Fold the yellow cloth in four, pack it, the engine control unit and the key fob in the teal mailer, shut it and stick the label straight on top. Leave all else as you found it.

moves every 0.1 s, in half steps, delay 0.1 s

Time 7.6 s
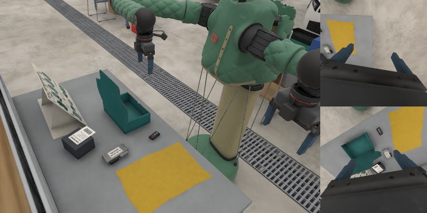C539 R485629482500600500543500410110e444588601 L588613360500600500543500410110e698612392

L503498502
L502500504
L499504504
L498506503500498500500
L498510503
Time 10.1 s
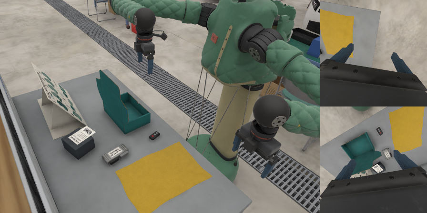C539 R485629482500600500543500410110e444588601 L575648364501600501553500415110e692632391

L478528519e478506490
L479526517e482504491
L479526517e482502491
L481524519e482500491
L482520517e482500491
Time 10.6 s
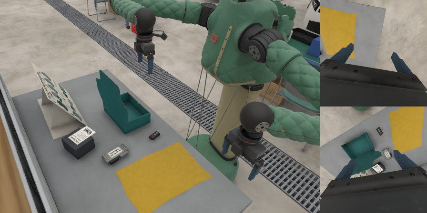C539 R485629482500600500543500410110e444588601 L569657368501600501553500415110e688636390

L485518516e482496491
L486514515e487494491
L487512516499500502500e488494492
L490510512e488492492
L491508511e487490491
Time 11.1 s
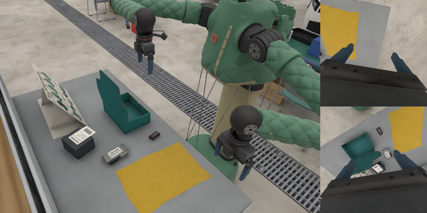C539 R485629482500600500543500410110e444588601 L564663371500600500553500415110e685639389

L495504508e488490492
L497502508e493486493
Le493486493
hold
hold
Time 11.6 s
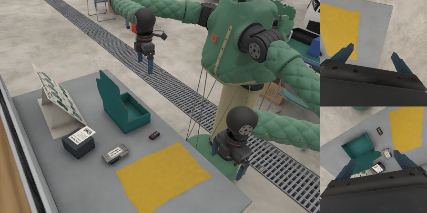C539 R485629482500600500543500410110e444588601 L562665373500600500553500415110e684640389

hold
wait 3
L501494506
L503492507
hold
L504496505
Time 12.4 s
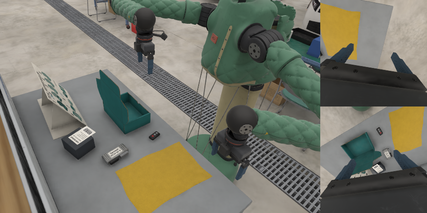C539 R485629482500600500543500410110e444588601 L563664373500600500553500415110e684640389

hold
hold
R519530481500498500493 L479520515500502500492e493420478
R537560462500498500487 L458544525500502500484e482364465
R538562460500498500500 L460544524e479362467
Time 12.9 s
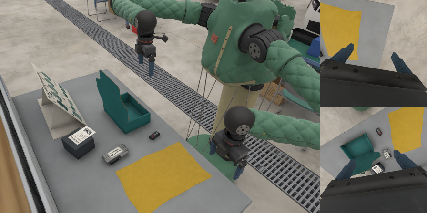C539 R488634479500600500544500410110e444589599 L560667375500600500553500415104e684637388

R525540473 L477530516e475378476
R522528481 L483520515e469358482
R523528484497498501500 L485518516
R522530481499498502493 L480516516499500502492e440324485
R527544472500498500500 L471528519e411318487
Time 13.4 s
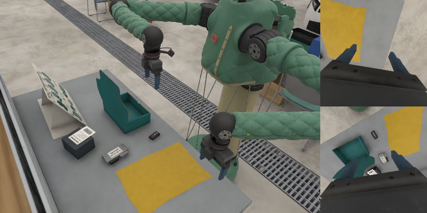C539 R494645471500600500545500411090e445595589 L552676379501600500553500415086e678606382

R533554464500498500493 L463540521499500502492e392346490
R538566456498496499500 L453548522e370376492
R544572450498496499493 L446548525502500501493e368414491
R547576450 L439548527
R550576449499498502494 L439548527501500503495
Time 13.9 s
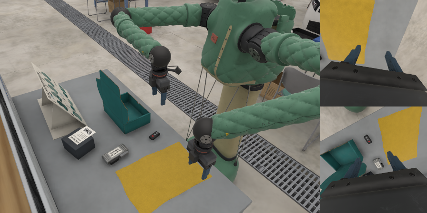C539 R502660461500600500547500412076e448603576 L542687383501600500553499415071e653570380

R549574451499496502500 L436542525499500502500
R552574450499496502493 L434538524499500502495
R546574451e536548430 L430536524
R546574451498496499493e538550434 L428534523502502501496
R547576450e542550432 L423532519
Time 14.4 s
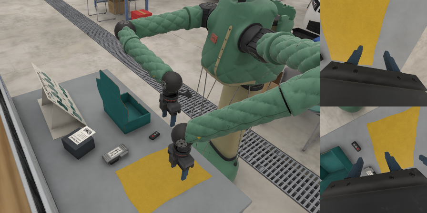C539 R515683446500600501549501413056e455615558 L522700389500600500553500415057e625566380

R548578448497496501493 L421530518499500502495
R548578448 L423530516
R545572448499498502495 L423522516499500502496
R545576453500496500500 L423524516
R539576458e550552449 L424524515499500502496
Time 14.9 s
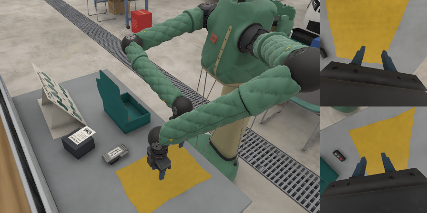C539 R526702432500600501552501414044e466627542 L504708393501600500553500415048e599568383

R527580472e541550462 L425528516
R514582485e532552476 L432532513e402530527
R506564499e521544490 L452542512e389508542
R503524502 L475552510500500500500e383494555
L492540505e408500545
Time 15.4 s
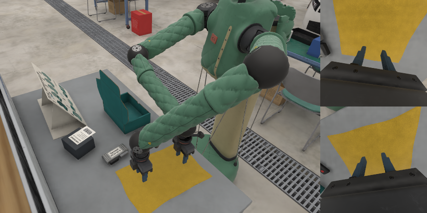C539 R532722425500600501553501415044e474638534 L486717396500600500553500415044e575570390

L499516502e455512521
Le484520502
hold
hold
hold
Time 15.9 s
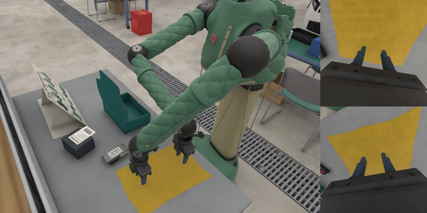C539 R532723425500600500553500415044e475638534 L485723396500600500553500415044e564567397

hold
R498494506 L498496503
hold
L501496503
hold
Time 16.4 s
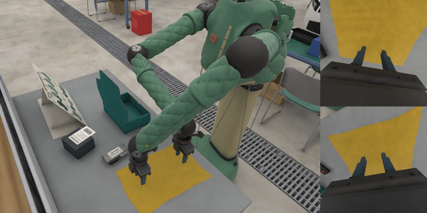C539 R532723426500600500553500415044e474638535 L484723396500600500553500415044e564567397

hold
hold
L502494501
L504492498
L507488493
L514484485497502501500
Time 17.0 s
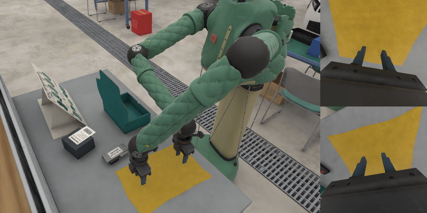C539 R532723426500600500553500415044e474638534 L485723395500600500553500415044e564567396

L519480479
L522476474497502498500
L527472470495502497500
L530468465495502497500
L536464459497504498500
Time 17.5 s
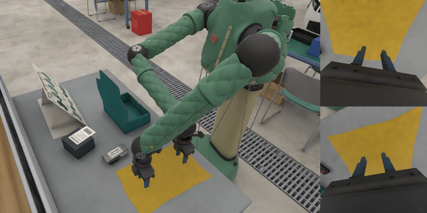C539 R532723426500600500553500415044e474638534 L489718389501600497551497414044e570564395

L540460457495504497500
L547458454495504497500
L550456452495504497500
L557456449495504497500e557502478
L562454449493504496500e562504478
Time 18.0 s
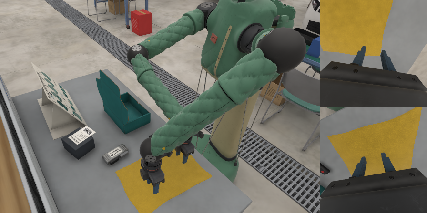C539 R532723426500600500553500415044e474638535 L500709376503600494548493413044e583558391

L565456452493504496500e564504479
L569454452496504495500e564504482
L573456454496504495500e567506481
L576458456496504495500e571512482
L576462461497506493500e570514484
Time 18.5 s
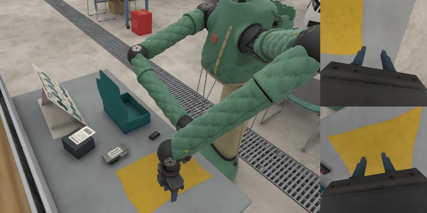C539 R532723426500600500553500415044e474638535 L517698362506599489545488411044e605554386

L579464463497506493500e575520484
L580468469497504493500e574522486
L581472471499504494500e578526486
L578476475e574530489
L574480479499502497500e571536489
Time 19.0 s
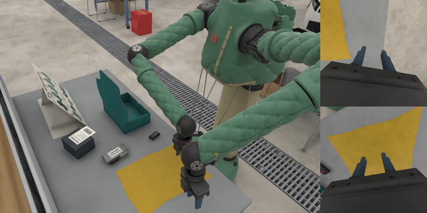C539 R532723426500600500553500415044e474638535 L538690352510599487540484410044e630556383

L571482482499500497500e573544490
L566486486499496497500e568548491
L560492489501494498500e562552493
L556496491503492499500e561556494
L549498494502492501500e555558495
